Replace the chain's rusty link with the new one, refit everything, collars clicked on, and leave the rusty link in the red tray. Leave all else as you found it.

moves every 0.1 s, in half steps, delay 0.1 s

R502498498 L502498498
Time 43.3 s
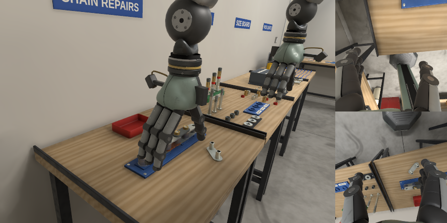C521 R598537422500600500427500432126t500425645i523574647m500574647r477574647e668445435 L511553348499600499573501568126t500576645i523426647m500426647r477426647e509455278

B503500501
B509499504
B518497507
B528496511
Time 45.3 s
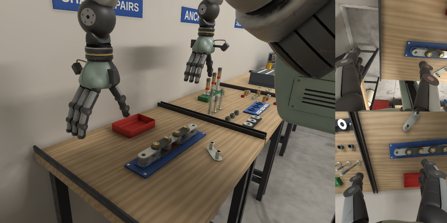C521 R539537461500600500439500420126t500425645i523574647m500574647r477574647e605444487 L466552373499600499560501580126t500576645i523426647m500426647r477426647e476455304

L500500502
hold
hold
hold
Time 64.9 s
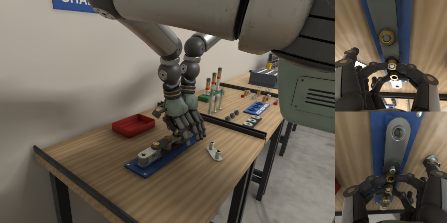C521 R522587439497598480591494459016t500482626i523577645m500516629r477577645e576476488 L515587430518598507435506576015t500519630i523423645m500486632r477423645e477481364

Rt500520489m500467476 L498478502t500476482m500534470
L500490500
hold
hold
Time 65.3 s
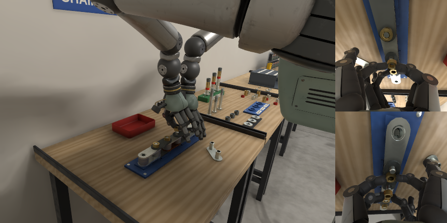C521 R522587439497598480591494459016t500482626i523577645m500516629r477577645e576476488 L515583430518598507435506576015t500518630i523423645m500486632r477423645e477479364

hold
hold
hold
L498500498
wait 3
R506488499t500517491m500471480e497488494 L496488485498498500500t500479485m500531475
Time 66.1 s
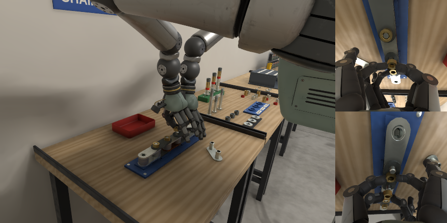C521 R522587439497598480591494459016t500482626i523577645m500516629r477577645e576476488 L515584430518598507435506576015t500518630i523423645m500486632r477423645e477479363

R506464503t500515494m500474485 L487480468498498498500t500481488m500528480
R510458515498500498500t500513493m500478486 L474486439498498496500t500483489m500525482e478484445
R523474529499502494500t500512493m500479487 L465500414496498496500t500484490m500524484
R537496548497504492500t500511494m500481488 L460506405494496495500t500485491m500522485
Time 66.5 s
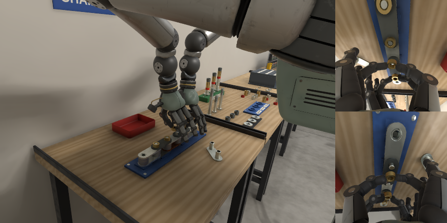C521 R524582441499598479591492459015t500482628i523577645m500515631r477577645e580471489 L510581421519598506434508575015t500518630i523423645m500486632r477423645e472476352

R547514565495506489500t500508496i500499500m500486492r500499500e547520531 L458508405494496495500t500486492m500521487
R553522572495506489500t500504498i500498501m500492496r500498501e551532534 L458510407494496495500m500520487
R555526572495504489500i500499500r500499500e547540529 L459514409494496495500t500487492
R549536566495504489500i500501500r500501500e536544522 L461518409m500519488
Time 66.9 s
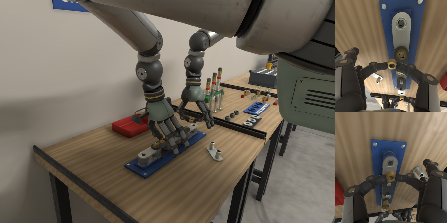C521 R534584455506597476588484456016t500481628i523576646m500515631r477576646e592477496 L501583401523597503432514572015t500519630i523423645m500486632r477423645e467477333

R544548557495504489500e524542517 L461522409496498498500
R536552544497504492500e513550509 L461534411494496495500t500487493
R523546531m500493497e507546507 L464544420494496495500e497540435
R512534515e500530502 L473550437e498548447
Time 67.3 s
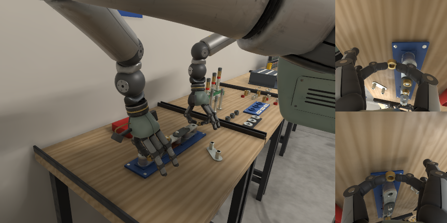C521 R543595466511595472586476454016t500481628i523577645m500515631r477577645e597486499 L493590381526597500431518570015t500519630i523423645m500486632r477423645e466482316

R506520505502500498500e492516499 L479550453498498498500
R502508498e488508497 L491536475
R502502498500500500500 L499520492
R502502498t500505498m500491496 L502508500
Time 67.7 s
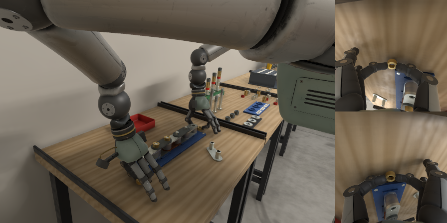C521 R544598468512595473585476454016t500481628i523577645m500515631r477577645e596488499 L489599373528596500431520569015t500519630i523423645m500486632r477423645e466487312

Rm500492496
Rt500506497m500490495
Rt500507497m500489494
Rt500505497m500491495 Lt500491495m500514492
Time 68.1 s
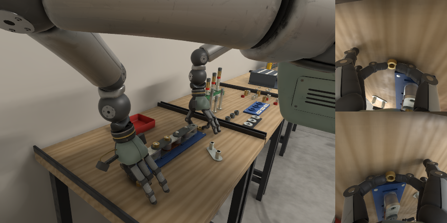C521 R544598468512595472586476454016t500481628i523577645m500515631r477577645e596488499 L489599373527596500431520569015t500519630i523423645m500486632r477423645e466488312

Rt500502499m500497499 Lt500497499m500505498
R502500498t500499500m500500501 L502498500t500501500m500500501
Rm500501500 Lm500499500
Rt500498500 Lt500502500
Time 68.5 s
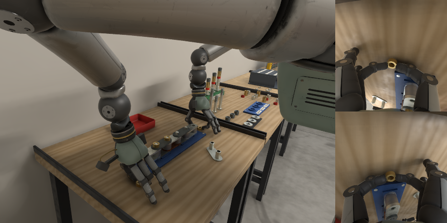C521 R544598468512595472586476454018t500481628i523577645m500516632r477577645e597488499 L489599373527596500431520569016t500519630i523423645m500486632r477423645e466488312

Rm500500499 Lm500498500
Rt500496500m500502499 Lt500504500m500497500
Rt500491501i500508496m500508499r500508496 Lt500506499i500492496m500492499r500492496
R500498500t500490501i500514492r500515492 Lt500506500i500486492m500492499r500486492
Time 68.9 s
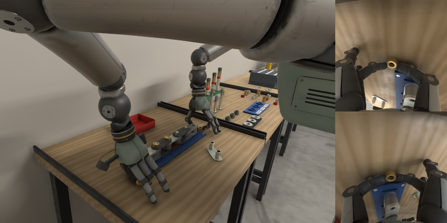C521 R544598468512595472586476454023t500478627i523579645m500520631r477579645e597488499 L489599373527596500431520569023t500522630i523421645m500482632r477421645e466488312

R500488500t500491502i500516490m500505500r500516491 L502494500t500503499i500483490m500494499r500483490
R498476498t500493502i500513491m500501500r500513491 L502488502i500487491r500487491
R492462485t500499501i500510493r500511492 L505472509502500502500i500489492r500489492
R483454470502498502500t500503500r500508493 L510458521502502502500i500492494r500492494
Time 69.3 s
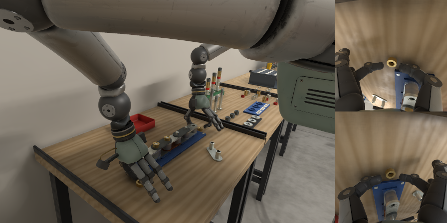C521 R543595468512595472585476454036t500470629i523594635m500524631r477595636e597486499 L489598374527596500431520569031t500525629i523405635m500477631r477405635e466486312

R467450450501498506500t500504500i500505497r500506495 L514450542504504504500
R453454433501498506500t500504500i500504497 L519448562505504507500i500497497r500497497
R446470424503496506500i500503497e442486476 L524460575505504507500
R442484419503496506500e433492471 L526474581505504507500e502484575
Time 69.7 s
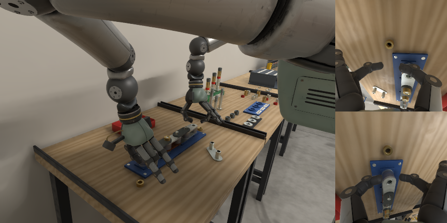C521 R535585456509596474587480455032t500474629i523601630m500524631r477602629e589482496 L492587384523597502432515571032t500526629i523399630m500476631r477399630e466482320

R442490419503498506500i500503497e433500467 L525482583507506507500i500499499r500499499e504488577
R444490420503498508500e435502465 L524484579507506507500e506494571
R444490418503496508500i500504496 L522496559506504505500e504502553
R444490418503496508500i500504496 L514506538506502503500e506506539
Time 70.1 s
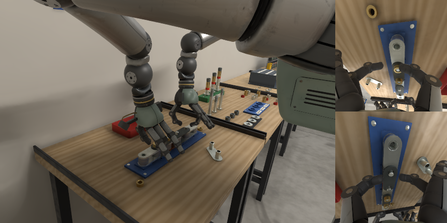C521 R522583439504597477589486457031t500475629i523600632m500524631r477603629e575482488 L497584402519598506434508575032t500526629i523398629m500476631r477398629e467480335

R442490417503496508500 L506506517e504506521
R446492422503498508500i500504496
R458500437501498506500
R474508459
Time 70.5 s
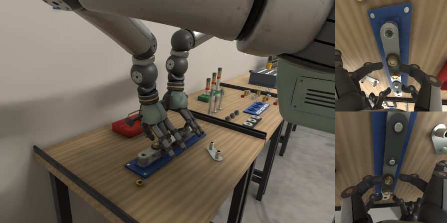C521 R510582422500598480591492458031t500475629i523599632m500524631r477603629e562483478 L498585405518598507434507575032t500526629i523398629m500476631r477398629e467480336

R488506483
R498502496500500502500
hold
hold
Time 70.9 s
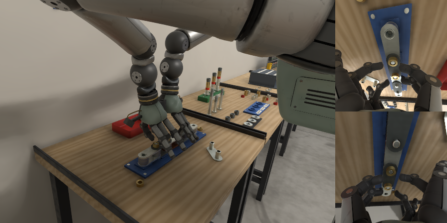C521 R507583418499598480591493459031t500475629i523599632m500524631r477603629e560484476 L498585405518598507434506575032t500526629i523398629m500476631r477398629e467480336

hold
hold
R504498500
hold
hold
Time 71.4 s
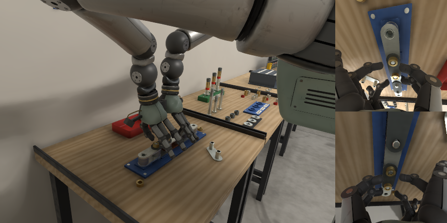C521 R507583418499598480591493459031t500475629i523599632m500524631r477603629e560484476 L498585405518598507434506575032t500526629i523398629m500476631r477398629e467480336

hold
R506506503t500503500i500504497m500497500 L502508500500500502500t500497500m500504499
R508514503t500505500m500495500 L504516502500502502500t500495500m500505499
R506514503m500495500 L504514502m500505500
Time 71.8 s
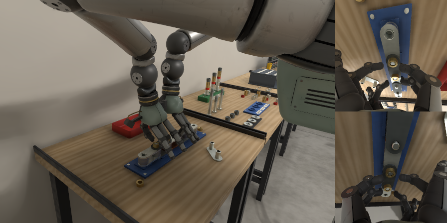C521 R508585419499598480591493459027t500477629i523601630m500522631r477603629e561485476 L498587405518598507435506576027t500524629i523398629m500479630r477398629e467481337

R504508500m500495500 L502506502t500496500m500505500
R502504500t500503500m500495500 L502504500m500505500
R502504498t500498500m500495500 L504504498t500497500m500505500
R504504498m500495500 Lt500502500m500502500
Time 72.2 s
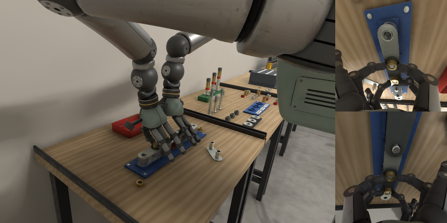C521 R508586419499598480591493459019t500480629i523603629m500516631r477603629e560486476 L498588406517598507435506576019t500520629i523398629m500484631r477398629e467482338

Rt500503498i500499501m500494497r500499501 L502502498t500494497i500501501m500512494r500501501
Rt500513494i500496503m500482489r500495504 Lt500486492i500503503m500523484r500503503
Rt500520488i500494505m500473479r500494505 Lt500479487i500506505m500530475r500506505
Rt500521487i500494505m500471477r500494505 L502500500t500480488i500506505m500529477r500506505
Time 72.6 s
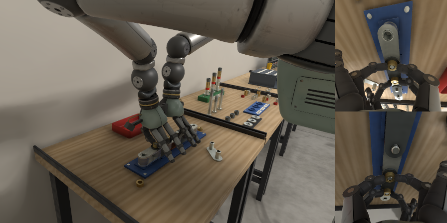C521 R508587419499598480591493459016t500480628i523599632m500514630r477599632e560486476 L498589406517598507435506576016t500520628i523400631m500486630r477400631e467482338

Rt500522486i500494505m500469476r500494505 Lt500478487i500506505m500531476r500506505
Ri500494505r500494505 Lt500479487i500506505r500506505
Ri500493505r500493505 Li500507505r500507505
Ri500494504r500494504 Li500507504m500532475r500507504
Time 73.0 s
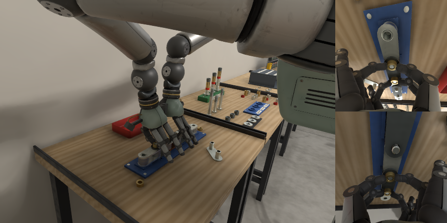C521 R508587419498598480591493459016t500481628i523592638m500514630r477592638e560486477 L498588406517598507435506576016t500519628i523408637m500485630r477408637e467482338

Li500507504r500507504
R504506498i500496502r500496502 Li500507504r500507504
R504512498i500496502r500496502 Li500507504r500507504
R506518499i500496502r500496502 Li500507504r500507504
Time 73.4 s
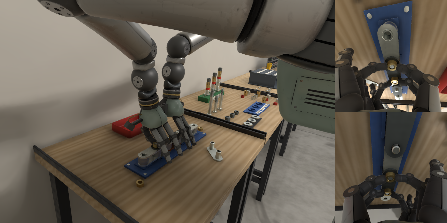C521 R508587419498598480591493459016t500481628i523586641m500515630r477586641e560486477 L498588406517598507435506576016t500519628i523416642m500485630r477416642e467482338

R506522497i500495503r500495502
R506522497 L502494500i500504502r500504502
Ri500496502r500495502 L500488500
L500482502
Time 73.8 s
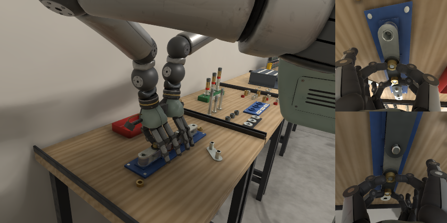C521 R508587419498598480591494459016t500481627i523581644m500515629r477580644e560486477 L498588406518598507435506576015t500519629i523421645m500486631r477421645e467482338

L500476502
L498478502
Ri500499500r500499501 L498484500t500480487i500501500m500530475r500501500
Lt500483490i500503501m500526480r500503501
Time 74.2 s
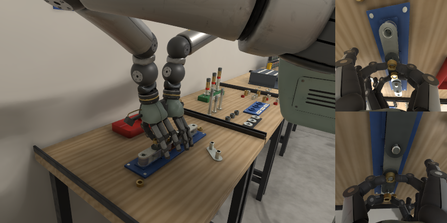C521 R508587419498598480591494459016t500481627i523579645m500515629r477579645e560486477 L498584406517598507435506576015t500519629i523422645m500486631r477422645e467480337

L500496500t500487492i500505502m500522485r500505502
Ri500499500r500499500 Lt500490494m500516489
Li500501500r500501500
Lt500490495i500498499r500498499
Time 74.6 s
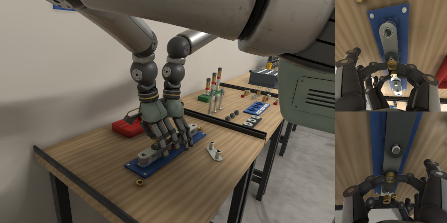C521 R508587419498598480591494459016t500481627i523578645m500515629r477577645e560486477 L497584406518598507435506576016t500519629i523426647m500486631r477426647e467480337

hold
hold
L513500509
L522504518
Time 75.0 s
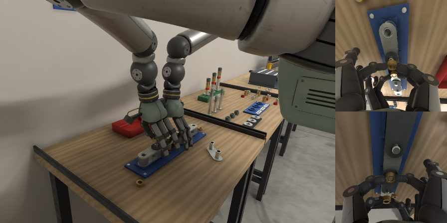C521 R508587419498598480591494459016t500481627i523578645m500515629r477577645e560486477 L498584407517598507435506576016t500519629i523424646m500486630r477424646e467480338

L516516516i500498499r500498499
L506526505
R506508499 L504532498
R504496500 L502532496t500489494m500518489
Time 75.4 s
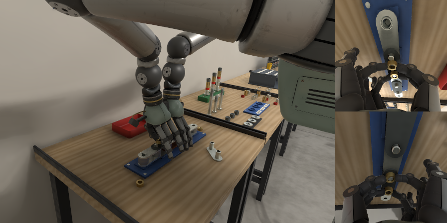C521 R508587419498598480591494459016t500481628i523578645m500515629r477578645e560486477 L500589409517598507435506576016t500519628i523423645m500486630r477423645e468483341

R502490500 L504522496t500490496m500517490
R500484502 Lt500489496m500521489
R498480502 Lt500487495m500524487
R498476502t500522484m500469473 Lt500485493m500526483
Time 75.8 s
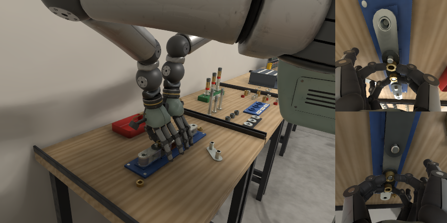C521 R508586419499598480591492459015t500481630i523578645m500514631r477578645e560486476 L500589409517598508435505576016t500518626i523423645m500484629r477423645e468484341

R496472502 Lt500483492m500529481
R496472502t500525482m500466469 Lt500481490m500531477
Lt500480489m500533476
Rt500522485i500498501m500469474r500499501
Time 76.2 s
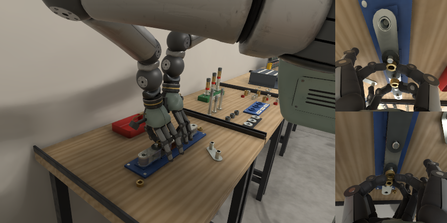C521 R507581419498598480591493459014t500482630i523578645m500514632r477578645e561483477 L500589409516598508435504576016t500518626i523422645m500484629r477422645e468484341

Rt500519488i500495502m500473480r500495502
Rt500515491i500494503m500477485r500494502
R504498500t500513493i500498501m500481488r500497501 L505512492t500482490m500531478
R513490505t500511494i500501500m500483490r500501500 L503488494t500485493m500527483
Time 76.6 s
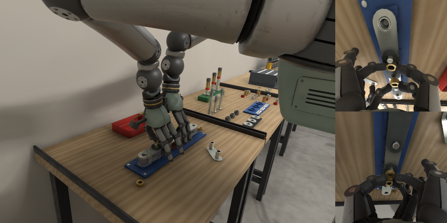C521 R507582419499598480591493459014t500482630i523573647m500514632r477573647e561483477 L500589409517598508435505576016t500518626i523422645m500485629r477422645e468483341

R529484511500500498500t500510494i500503499m500485490r500503499 L505464494t500487494m500524486
R556494520498502496500t500509495m500486492r500503499e535490530 L519460492496500498500t500488494i500502501m500520488r500502501e502474500
R579510529498502496500i500502499m500487492 L538478484496498498500t500491496i500503501m500515492r500503501e505484509
R589520536498502496500i500502499r500502499 L561506476494496495500t500494498i500502501m500510495r500502501
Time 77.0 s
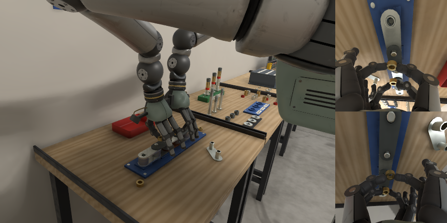C521 R518581424501598479590490458014t500482630i523576646m500514632r477576646e568481483 L504583407518598506435507575016t500519628i523424645m500486630r477424645e468479341

R589522536499502494500t500508496m500488493 L574526470493496493500t500495498m500508496
R587524535499504494500 L578536466491496493500i500499500r500499500
R585524535499504494500 L578536466491496493500
R587524533499502494500m500489493 L580536466491496493500i500499499r500499499
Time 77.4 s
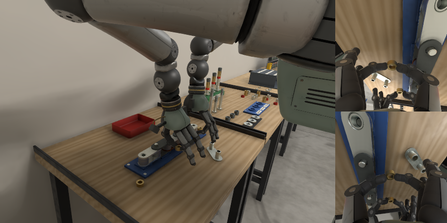C521 R537586432504597478589486456014t500482630i523577646m500514632r477577645e582485493 L520590400523597501433515572016t500519628i523424646m500486630r477424646e468486345

R587524533499502494500 L578536466493496493500
R587526533499502494500e567512529 L565536471495496493500e506534523
R583526533499502494500e566508525 L547536479494498495500
R567528527499502494500t500507496 L523528488
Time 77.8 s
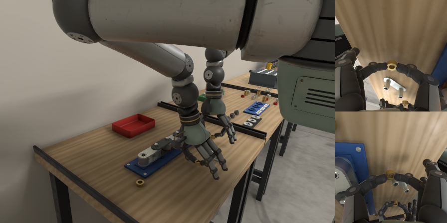C521 R555592439508597477587482455015t500482630i523577645m500514632r477577645e597487499 L534598395527596496432522570016t500519628i523423645m500486630r477423645e470494350

R552530520498502496500 L507518495
R529526509 L500508498
R508518501 L500504498i500499500m500509496r500499500
Lt500494497m500511495
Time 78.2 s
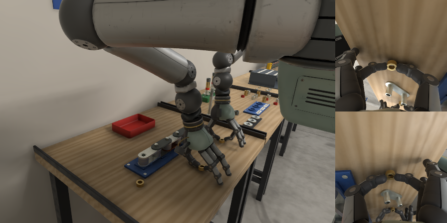C521 R562598442509597476587480454015t500482630i523577645m500514632r477577645e603491501 L535600394527596496432522570016t500519628i523423645m500485630r477423645e470495351

Rt500507497m500487493 Lt500493497m500512494
Rt500508497m500486492 Lt500492496m500514493
Rt500509496m500484490 Lt500491496m500515492
Rt500507497m500487493 Lt500493497m500512494
Rt500502499m500495498 Lt500498499m500504498
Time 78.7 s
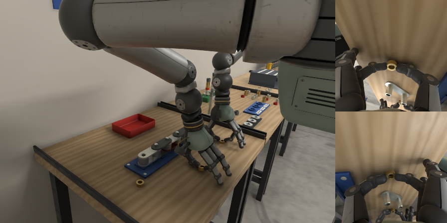C521 R562598442509597476587480454015t500482629i523577645m500515632r477577645e603491501 L535600394527596497432521570016t500519628i523422645m500485630r477422645e470495351

Rt500499500m500501500 L500500496t500501500m500500501
Lm500499500
Rt500498500m500501500 Lt500501500
R500498498t500498500m500502500 Lt500502500m500500499
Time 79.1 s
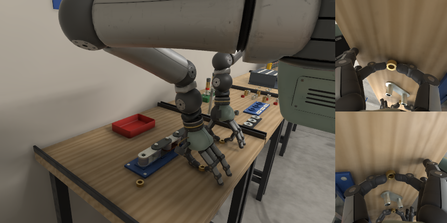C521 R562598442509597476587480454016t500482629i523577645m500515632r477577645e603491501 L535600394527596496432522570019t500519628i523422645m500483631r477422645e470495351

Rt500496500m500504500 Lt500504500m500498499
Rt500493500i500508496m500508499r500508496 Lt500509501i500492496m500493499r500492496
R498496498t500491501i500514492m500509499r500514492 Lt500514503i500486492m500488499r500486492
R486482497504502500500t500489500i500517490m500510499r500514492 L500498500t500517503i500486492m500489500r500486492
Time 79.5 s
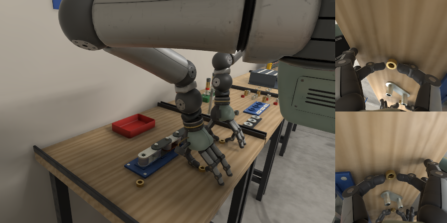C521 R562598442509597476587480454029t500476629i523583642m500522631r477584642e603491501 L536600394527596496432522570030t500524627i523416642m500477630r477416642e470495351

R470464495506504501500t500491501i500513491m500508499r500513492 L496492502500498500500t500517503i500487492r500487492
R441456490510506503500t500495500i500511493r500510493 L485478506500498504500t500515502i500490493r500490493
R415456485515508506500i500508494r500508494 L471464511499496506500t500511501i500492494r500492494
R403454484517508506500i500506495r500507495 L451456523501494512500t500499500i500494495r500494495
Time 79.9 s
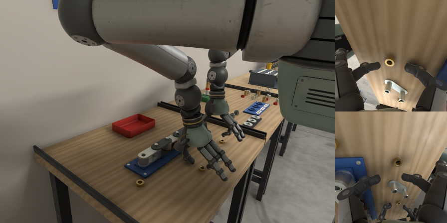C521 R550589441506598483585486449044t500468629i523599632m500530631r477597633e593485498 L532596396525597497430520568053t500540629i523402633m500470630r477402633e470492351

R403458484518510504500e412462456 L434458533502492518500t500492500
R403472484518510504500i500502498r500503498e409470448 L428462539502492520500i500497498r500497498
R405488486517510506500e413488444 L425464540500492520500
R427508488513508505500e434502455 L423474542500490520500
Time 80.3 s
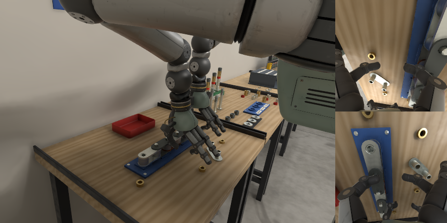C521 R528583438502600496581496442044t500468629i523602629m500530631r477602629e573479487 L516587404511599498424509564046t500534630i523397629m500470630r477397629e471482352

R452520493510504503500 L425488540502490520500t500498499
R476514495 L442502530502494516500
R494504497502500502500 L464510520501496510500
L485508508499498506500
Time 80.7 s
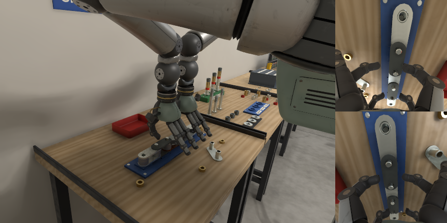C521 R521586437501600500580499440044t500468629i523602629m500530631r477602630e567481482 L503587411500600499420500560044t500532628i523397629m500470630r477397629e472480355

R504498500
hold
hold
R500508498500502500500t500504500m500498500 L502510498502500500500t500497500m500502500
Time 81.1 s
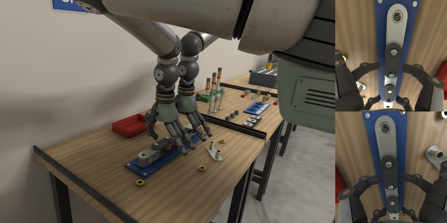C521 R522586437501600500580500440044t500468629i523602629m500530631r477602630e567481482 L502587411499600499420500560044t500532628i523397629m500470630r477397629e473480355

R500516498t500507500m500495500 L502518498t500493500m500505500
R502512498 L502514498
Rm500495500 Lm500505500
Rt500501499m500495500 Lt500502500m500505500
